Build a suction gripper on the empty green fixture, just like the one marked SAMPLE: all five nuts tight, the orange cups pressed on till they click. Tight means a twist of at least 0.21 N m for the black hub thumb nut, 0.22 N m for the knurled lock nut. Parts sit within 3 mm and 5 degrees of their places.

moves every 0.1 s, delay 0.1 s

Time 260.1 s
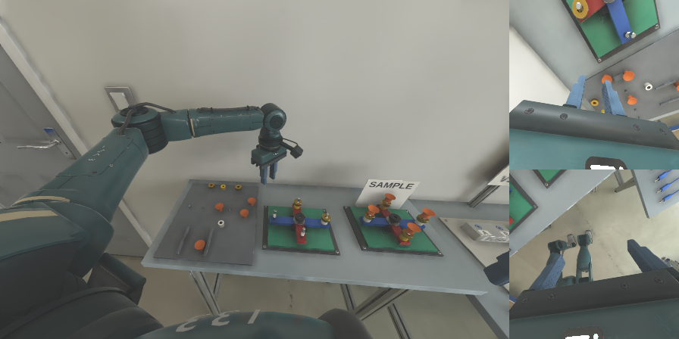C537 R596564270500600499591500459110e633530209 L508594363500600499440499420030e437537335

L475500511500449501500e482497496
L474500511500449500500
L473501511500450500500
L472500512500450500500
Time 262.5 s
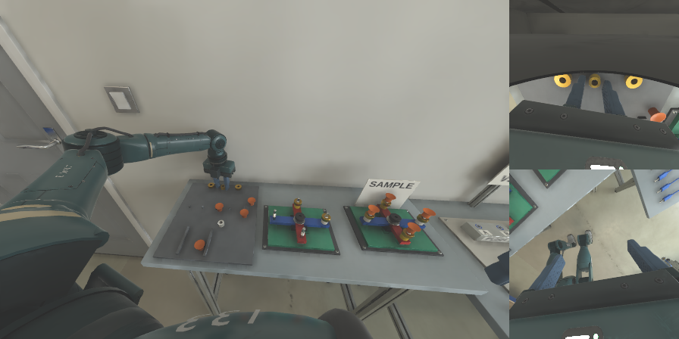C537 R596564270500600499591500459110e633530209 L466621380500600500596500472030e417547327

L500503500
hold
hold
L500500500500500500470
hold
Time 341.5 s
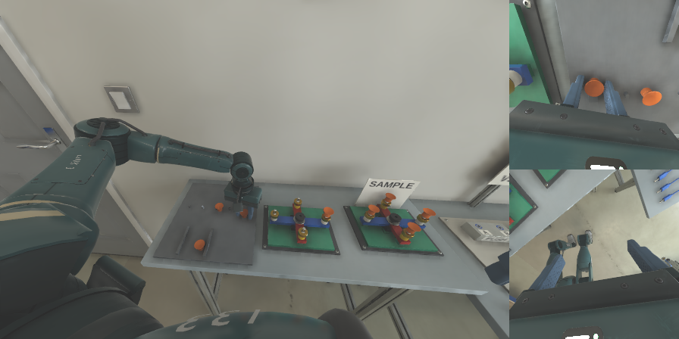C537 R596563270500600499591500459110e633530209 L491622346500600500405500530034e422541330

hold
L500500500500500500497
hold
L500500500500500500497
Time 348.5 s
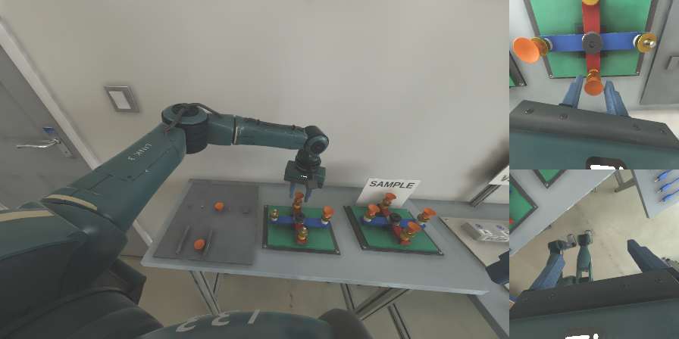C537 R596563270500600499591500459110e633529209 L536604351499600501405499532037e465535335

L487479501500496500500
L473483501500491500500e474488503
L458488502500485500500e458487502
L447492502499480500500e449491500
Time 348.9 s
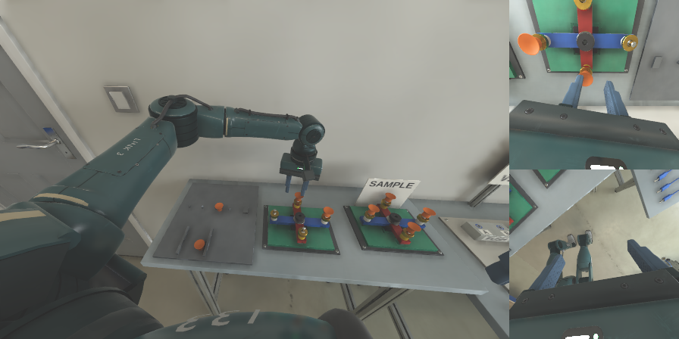C537 R596564270499600499591500459110e633529209 L528596351499600502403499523037e453530335

L443495502499475499500e444495496
L443497502499472499500
L442499502499470500500
L442501502499470500500
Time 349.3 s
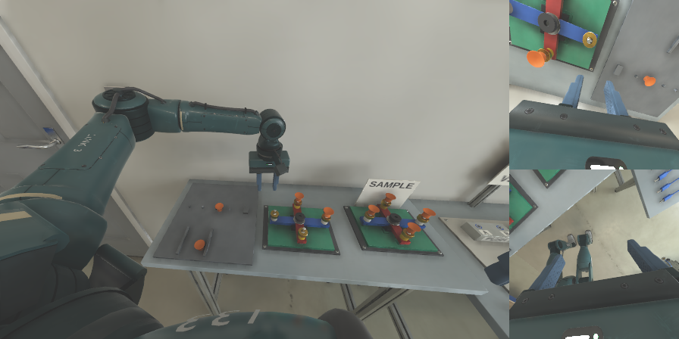C537 R596564270499600499591500459110e633529209 L506594352500600501401500490037e434528333

L442506503499470500500e449505481
L445512502499472500500e455505479
L450522502499475500500
L459530502500479501500
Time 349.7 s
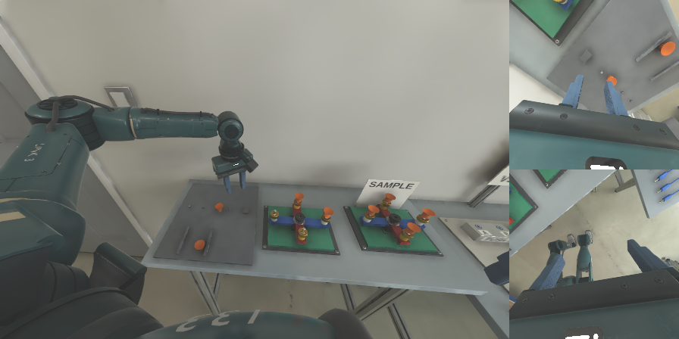C537 R596564270499600499591500459110e633529209 L481597352500600500415500447037e412531325

L472533501500485501500
L484531500499490500500
L493523500499494500500
L498514500
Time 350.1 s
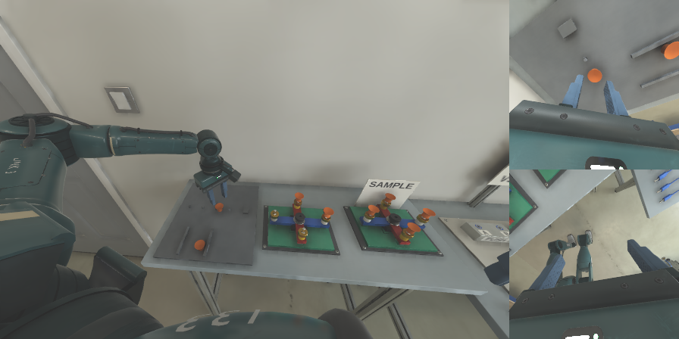C537 R596564270499600499591500459110e633529209 L468610353500600499431500428037e403536319

L500507500
L501502500501500500500
hold
hold
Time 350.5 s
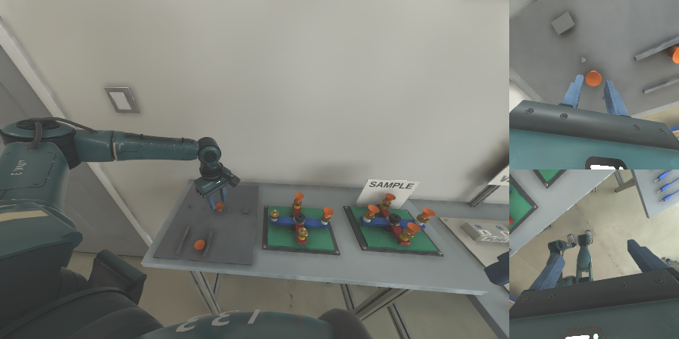C537 R596564270500600499591500459110e633529209 L468614352500600500432500426037e404538320

L500506501
L500513501
L500516500
L500515500
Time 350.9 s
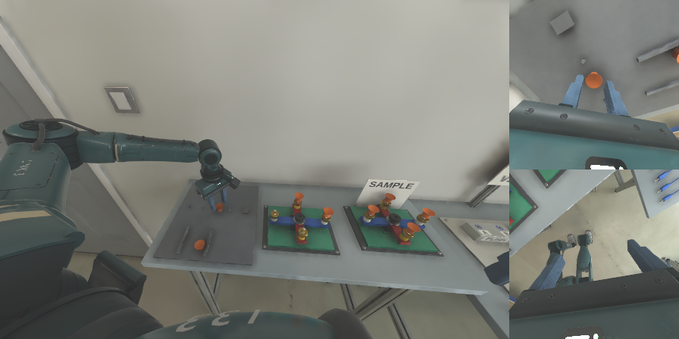C537 R596564270500600499591500459110e633529209 L468617353500600500432500427037e404539320

L500511500
L500507500
hold
hold
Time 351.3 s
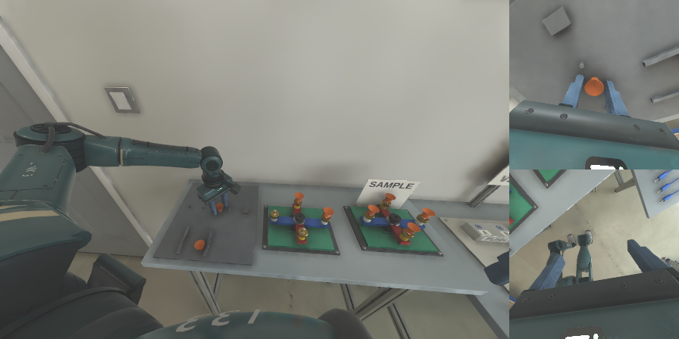C537 R596564270500600499591500459110e633529209 L468622353500600500432500427037e405540321

L500500500500500500497
hold
L500500500500500500497
hold
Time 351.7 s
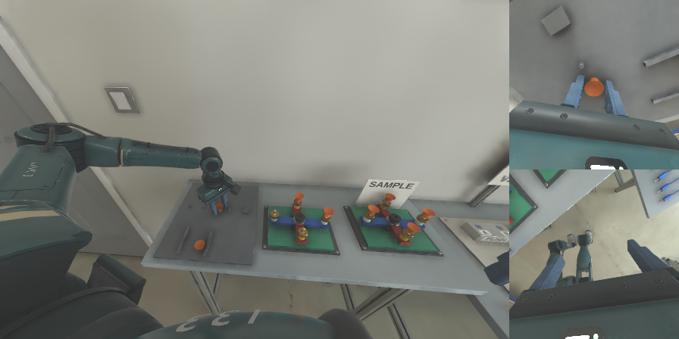C537 R596564270500600499591500459110e633529209 L468622353500600500432500427031e405540321

L500500500500500500497
hold
L500500500500500500497
hold
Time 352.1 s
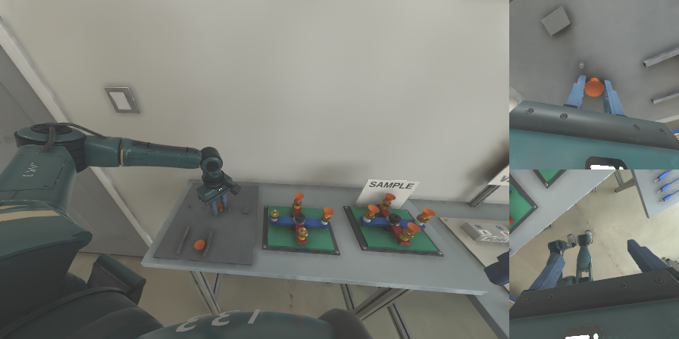C537 R596564270500600499591500459110e633529209 L468622353500600500432500427028e405540321

L500500500500500500497
L500500500500500500497
L500500500500500500497
L500500500500500500497
L500500500500500500497
L500498500500500500497
L501489499500500500497e500494499
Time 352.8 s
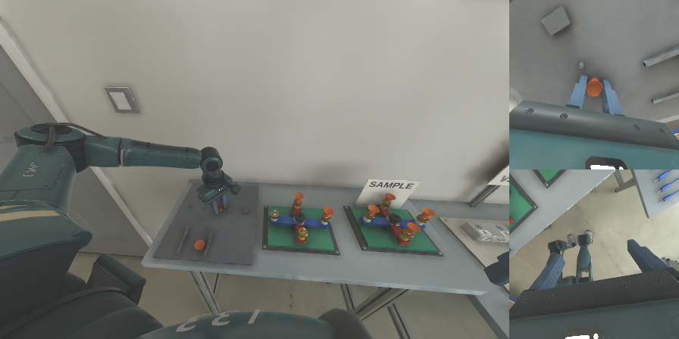C537 R596564270500600499591500459110e633529209 L468622353500600500432500427025e405540321

L504477498500500500497e498489498
L513466494
L522461489499499500497
L533462485
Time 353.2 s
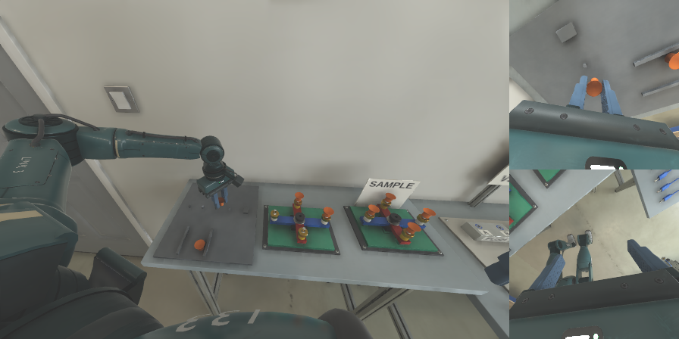C537 R596563270500600499591500459110e633529209 L473608350500600500433500426024e406535321

L541469481499500501497
L545479478e532485517
L547486477
L548492477500499500497
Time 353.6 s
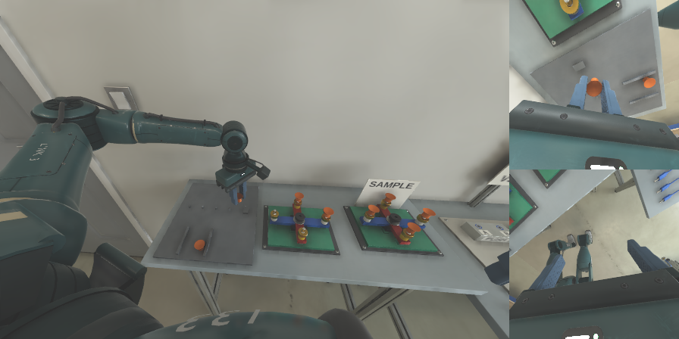C537 R596564270500600499591500459110e633529209 L492598341499600499433499426024e420530329

L548497477499499500500
L549499476e548497512
L550500476e550496509
L549502477e551497505
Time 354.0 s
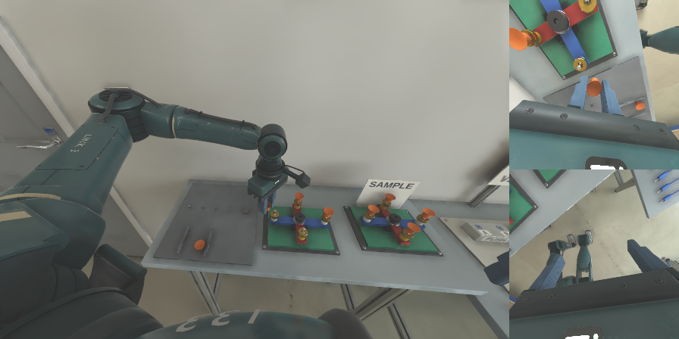C537 R596564270500600499591500459110e633529209 L511597332498600498433498426023e436529333

L548503477500499499500
L542504480
L533506484499500500500
L519509491
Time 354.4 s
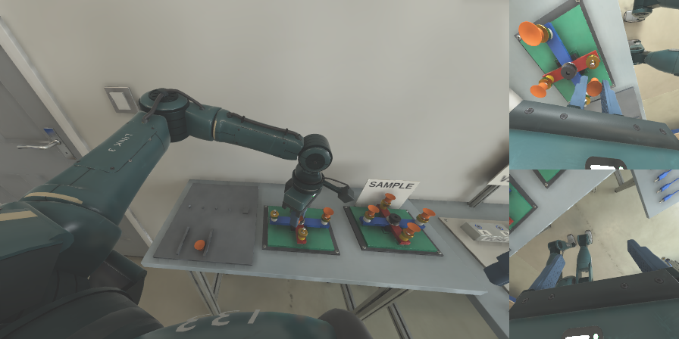C537 R596564270500600499591500459110e633529209 L532599323498600498434497425023e460529335

L508509496
L501505500
L500502500
hold
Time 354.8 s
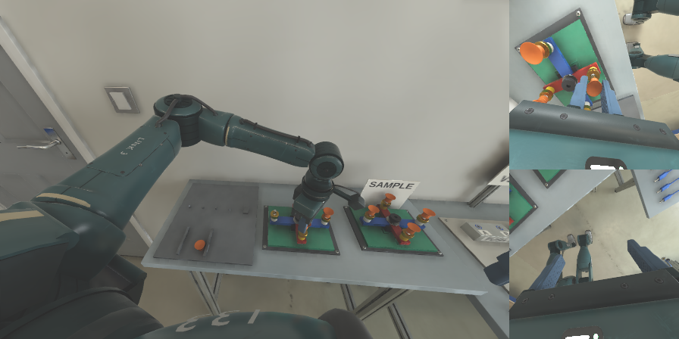C537 R596564270500600499591500459110e633529209 L535602322499600497434497425023e463531334

hold
L500502501501500499500
L499504501
L499504500500500499500
L500503500500500499504
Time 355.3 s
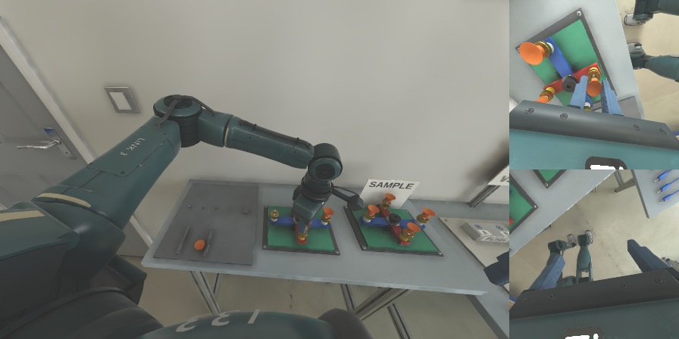C537 R596564270500600499591500459110e633529209 L534602322499600498434498425023e462531335

hold
hold
hold
hold
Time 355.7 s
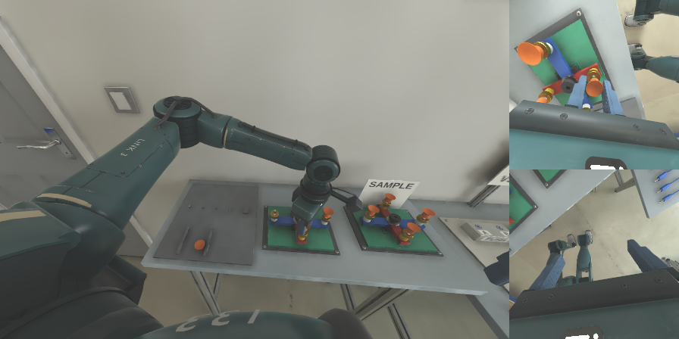C537 R596564270500600499591500459110e633529209 L534603322500600498434499425027e462532335

hold
L500501500
hold
L500502500
L500503500
L500504500
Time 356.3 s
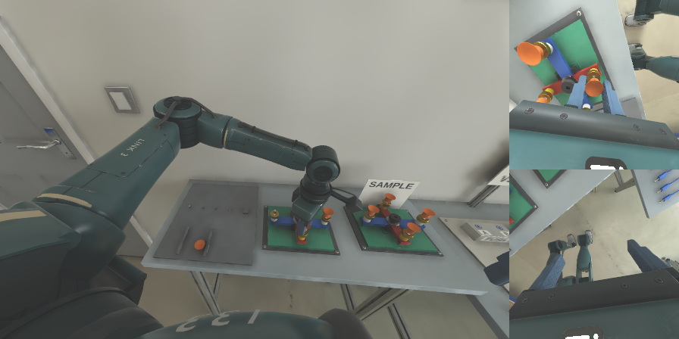C537 R596564270500600499591500459110e633529209 L535604322500600498434499425028e462532335

hold
hold
hold
L500501500
L500502500500500500490
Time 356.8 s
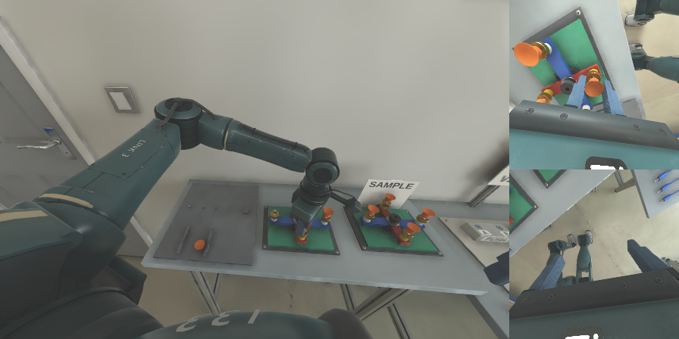C537 R596564270500600499591500459110e633529209 L534605322500600498434499425029e462533335

L500502500500500500490
L500501500500500500490
hold
hold
L500502500
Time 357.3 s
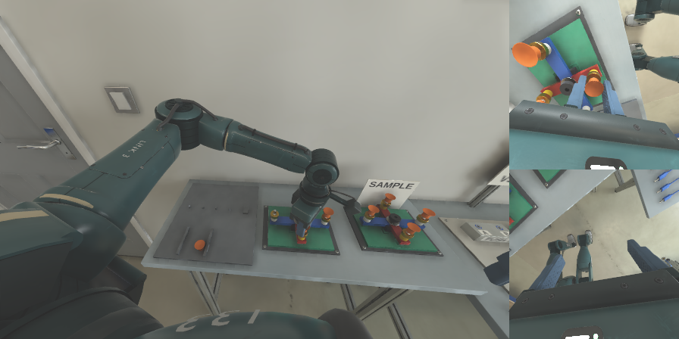C537 R596564270500600499591500459110e633529209 L534605322500600498434499425028e462533335

L500505500e500500500
L500507500e501501500
L500508500e501502500
hold
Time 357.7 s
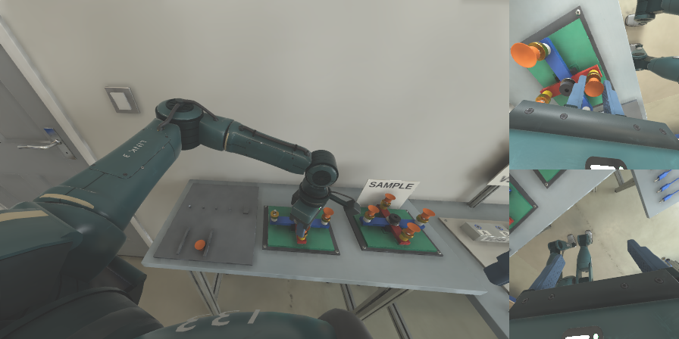C537 R596564271500600499591500459110e633529209 L535606322500600498434499425028e463533335

hold
hold
L500504500
L500501500
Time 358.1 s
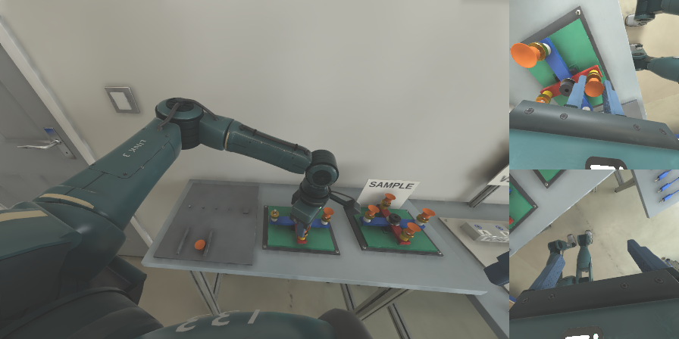C537 R596564270500600499591500459110e633529209 L535606322500600498434499425028e463533335

L500499500
L500498500
hold
L500497500
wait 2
L500497500501500500510
hold
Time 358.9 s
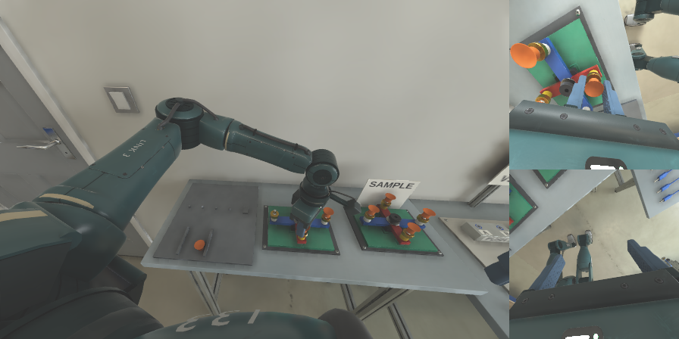C537 R596564270499600499591500459110e633529208 L534606322500600498434498425028e463533334

hold
L499501500
hold
hold
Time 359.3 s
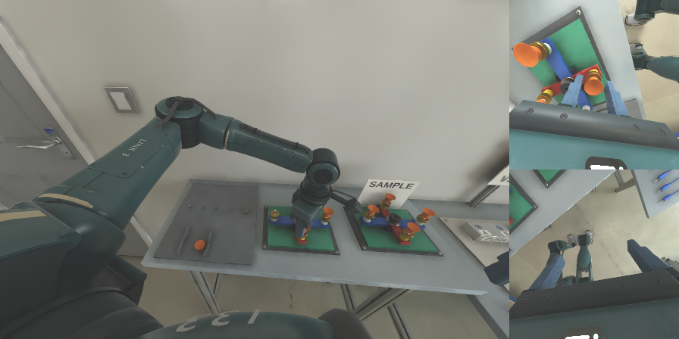C537 R596564270500600499591500459110e633529209 L534605322500600499434499425038e463532335

hold
L500490500
L498481500
L488478499500498500500
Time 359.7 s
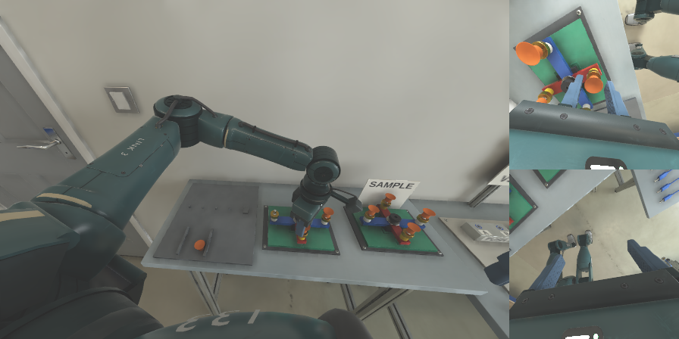C537 R596564270499600499591500459110e633529209 L534601322500600499434499425038e462530334

L475481498500495500500
L462486498499493500500e461490501
L453492498499491500500e452492499
L448497497500489500500e448496496
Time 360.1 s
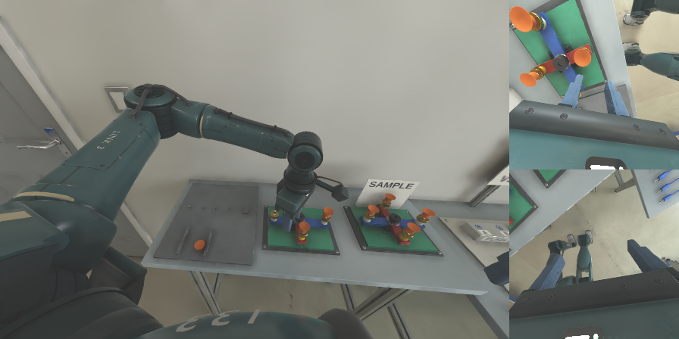C537 R596564270499600499591500459110e633529208 L519595321501600498442499419038e445526334

L447499496500488501500e448499492
L446500497500487501500e447500487
L448501497500486501500
L448501497500486501500
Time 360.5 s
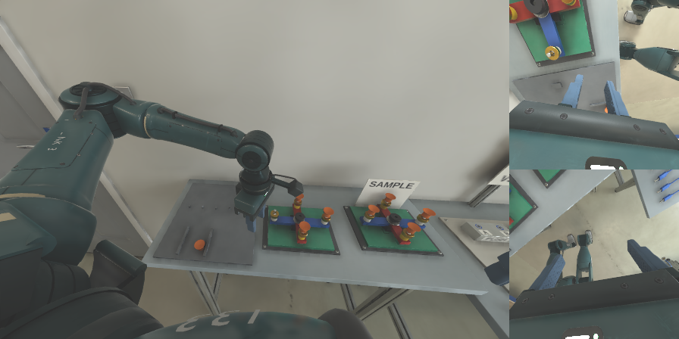C537 R596563270499600499591500459110e633529209 L496594319501600499459500409038e422526329

L447502497500487501500
L448506497500487501500
L449512497500487501500
L454521498500489501500
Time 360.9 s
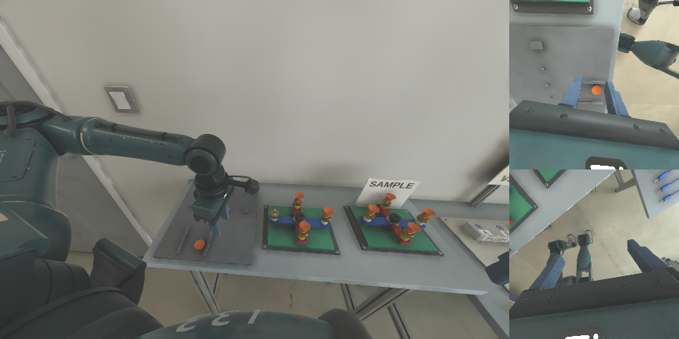C537 R596563270499600499591500459110e633529209 L473597317500600499478500402038e398533314

L460529498500490501500
L474531498500493501500
L485530499500495501500
L493523500
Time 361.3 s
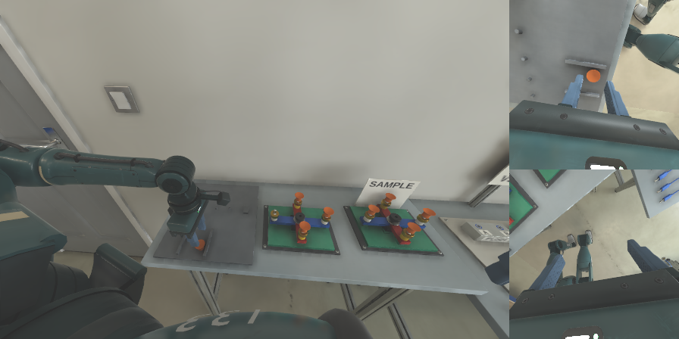C537 R596563270499600499591500459110e633529209 L461608317500600499489499401038e389539304

L498514500500499500500
L500507500
hold
hold
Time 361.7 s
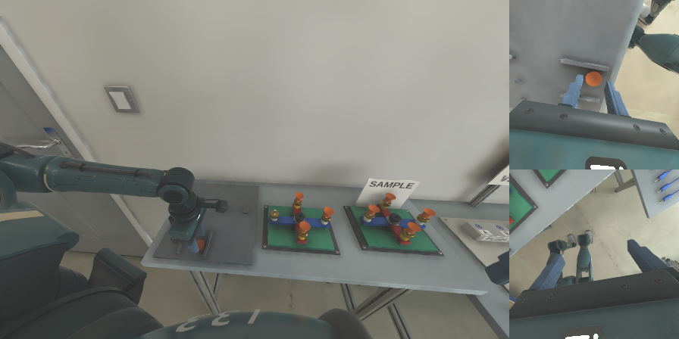C537 R596563270500600499591500459110e633529209 L460614317499600499491499400038e388540304

hold
L500506500
L500513501e503499506
L500516501e505499507
L500514500
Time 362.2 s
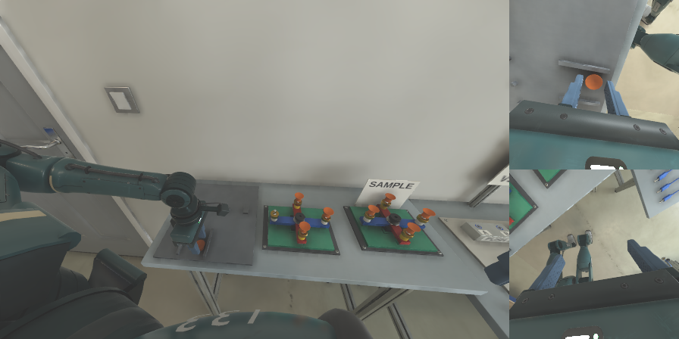C537 R596564270500600499591500459110e633530209 L460618317499600499490499400038e389541305

L500511500
L500507500
hold
hold
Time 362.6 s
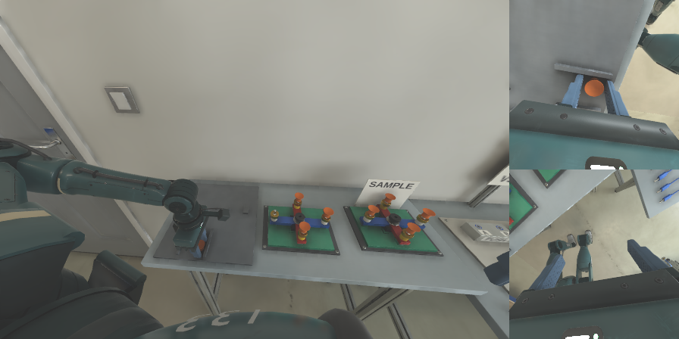C537 R596564270500600499591500459110e633529209 L460622317499600499491499400038e390541307

L500500500500500500497
hold
L500500500500500500497
hold
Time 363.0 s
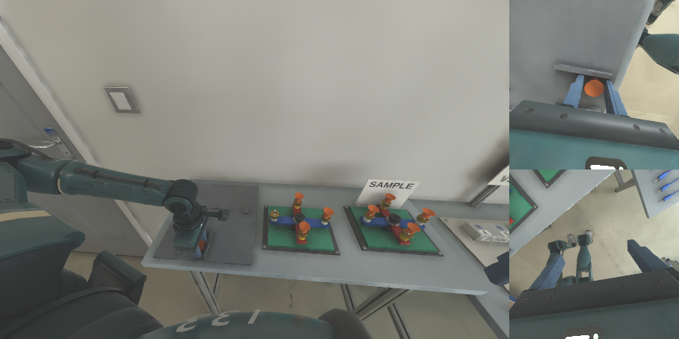C537 R596564270500600499591500459110e633529209 L460622317499600499491499400033e390541307

L500500500500500500497
hold
L500500500500500500497
hold
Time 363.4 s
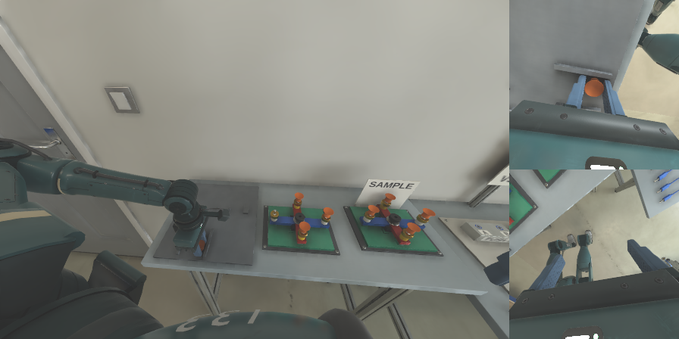C537 R596564270500600499591500459110e633529209 L460622317499600499491499400029e390541307

L500500500500500500497
L500500500500500500497
L500500500500500500497
L500500500500500500497
L500500500500500500497
L500498500500500500497
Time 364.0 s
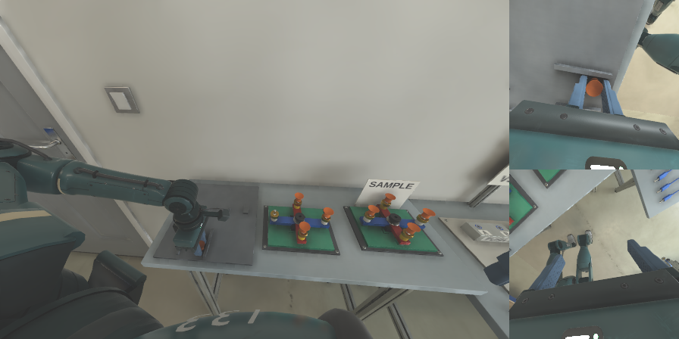C537 R596564270500600499591500459110e633529209 L460622317499600499491499400025e390541307

L501489500500500500497
L504478501500500500497
L513467504
L523461509500500500497
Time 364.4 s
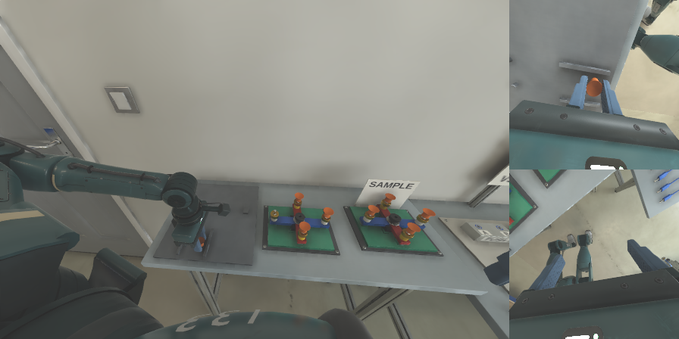C537 R596564270500600499591500459110e633529209 L462613318500600499491499400024e391539307

L533463512
L540470515500499501497e537479534
L545479517e546479535
L548485518e548483531
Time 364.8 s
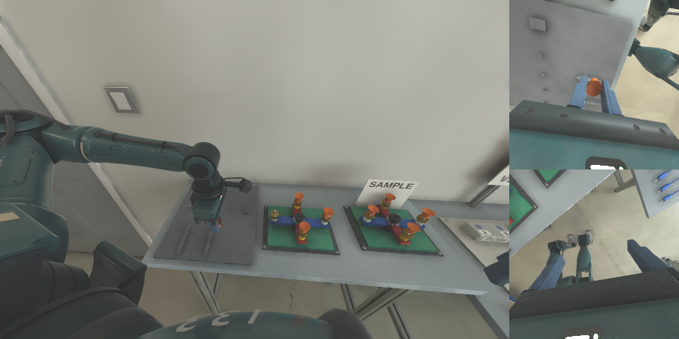C537 R596564270500600499591500459110e633529209 L479600324498600500491499400024e406531321

L549491517500500499497e549490526
L550496518e549493522
L551500518e552497519
L549503518500499500500e549501515
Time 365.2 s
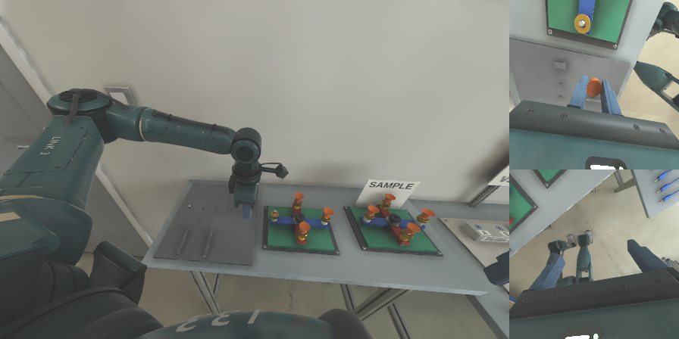C537 R596564270500600499591500459110e633529209 L501598332499600499491499400023e428528331

L541505515e541503510
L533507512e533504506
L519509508e519505503
L507510504e507503501
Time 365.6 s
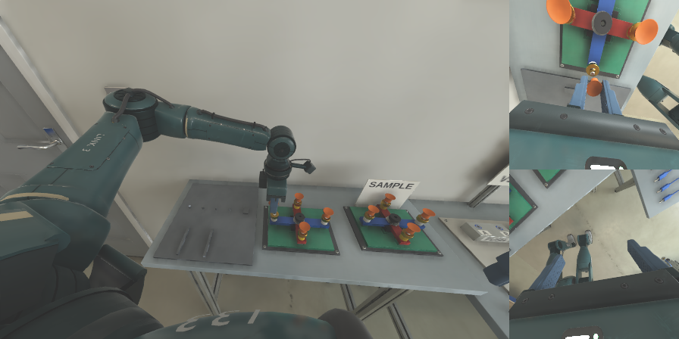C537 R596564270500600499591500459110e633529209 L515599337498600499492499400023e441528334

L501506501e501501500
hold
hold
L499500500500500500497
